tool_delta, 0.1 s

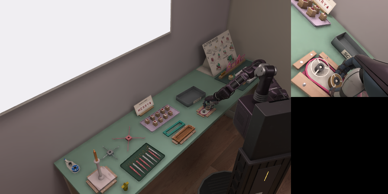R 394 1153 1331, 0 100 0, -70 0 71, 28, tips 13 18 105, 20 59 105, 5 58 105, -8 34 55, -18 33 50. Base. Camera 1173, -3 62 79, 100 5 0

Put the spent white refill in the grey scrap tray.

R500500500500500500484t501515496i499494498m500494498r500500498l501500499 B500500500
